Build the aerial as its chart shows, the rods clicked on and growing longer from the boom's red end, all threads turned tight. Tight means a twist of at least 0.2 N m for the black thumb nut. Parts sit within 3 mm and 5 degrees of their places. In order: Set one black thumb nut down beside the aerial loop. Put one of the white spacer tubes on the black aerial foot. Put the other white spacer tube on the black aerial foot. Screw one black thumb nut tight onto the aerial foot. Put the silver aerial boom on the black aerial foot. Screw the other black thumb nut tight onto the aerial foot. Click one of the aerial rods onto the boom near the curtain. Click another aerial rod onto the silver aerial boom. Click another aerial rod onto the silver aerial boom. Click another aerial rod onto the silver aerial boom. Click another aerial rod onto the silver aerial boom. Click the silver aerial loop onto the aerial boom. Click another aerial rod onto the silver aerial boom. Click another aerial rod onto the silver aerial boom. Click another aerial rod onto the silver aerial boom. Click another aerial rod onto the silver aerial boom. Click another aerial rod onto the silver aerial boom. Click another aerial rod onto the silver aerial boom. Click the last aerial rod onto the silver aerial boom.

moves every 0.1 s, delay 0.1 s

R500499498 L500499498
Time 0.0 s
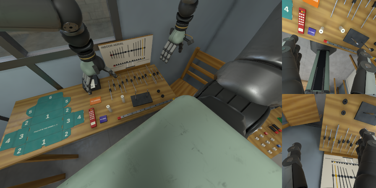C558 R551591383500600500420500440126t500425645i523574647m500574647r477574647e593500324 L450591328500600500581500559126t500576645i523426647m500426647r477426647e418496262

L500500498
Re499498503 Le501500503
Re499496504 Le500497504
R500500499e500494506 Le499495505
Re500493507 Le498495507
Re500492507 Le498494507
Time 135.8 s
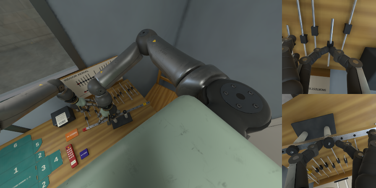C557 R451656305493600497408493460029t500476645i523589640m500523647r477589639e508552349 L392672327505600503420506441000t500509644i523422645m500493647r477422645e388564259

R500499499501446500500i500507494r500508494
R500499499500447500500i500508494r500508494e490486495
R501499499500446500500i500506495r500506495
R500499499500446501500i500504496r500504497
R501500498500446501500e487487491
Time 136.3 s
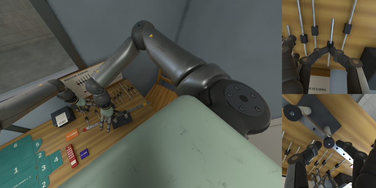C557 R452656305499600493485493401032t500474645i523600632m500523647r477600631e504545346 L392672327505600503420506441000t500509644i523422645m500493647r477422645e388565259

R501499499500447501500i500502498r500502499
R500499499500447500500e484483488
R500499499501446500500
R501499499501446501500
R501499499500446501500
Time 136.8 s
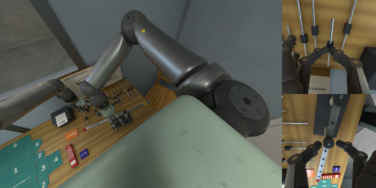C557 R452656305505600495575493435032t500474645i523603629m500523647r477603629e496536340 L392672327505600503420506441000t500509644i523422645m500493647r477422645e388564259

R502499499500446500500e485485485
R501499499500446500500
R501499499500446501500e492494491
R501500499500447501500e496499496
R501499500501447501500e498500498
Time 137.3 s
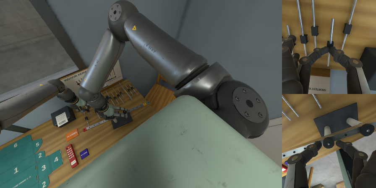C557 R452656305506600502592493538032t500474645i523603629m500523647r477603629e489529334 L392672327505600503420506441000t500509644i523422645m500493647r477422645e388564259

R501499500501446501500e498499498
R502500499500446500500e501501501
R501499500500447500500e501500501
R502500499500446501500e507507508
R502499500500446501500e509508510
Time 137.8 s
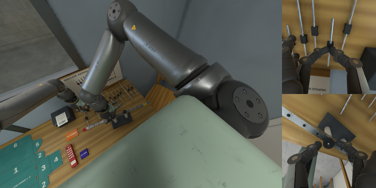C557 R452656305502600506528493596032t500474645i523603629m500523647r477603629e489529333 L392672327505600503420506441000t500509644i523422645m500493647r477422645e388565259

R502500500501451500500
R501499500501469500500
R500499499500488500500
hold
hold
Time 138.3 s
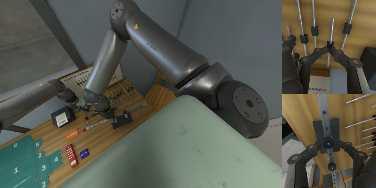C557 R452656305497600506460493592032t500474645i523603629m500523647r477603629e491529335 L392672327505600503420506441000t500509644i523422645m500493647r477422645e388565259

R501499499500501500500t500503500m500498500
R501499499500502500500t500506500m500495500
R501498499500506500500
R502498499500512500500t500504499i500499502m500495499r500499501
R501499500500524500500t500504498i500497503m500494498r500496503
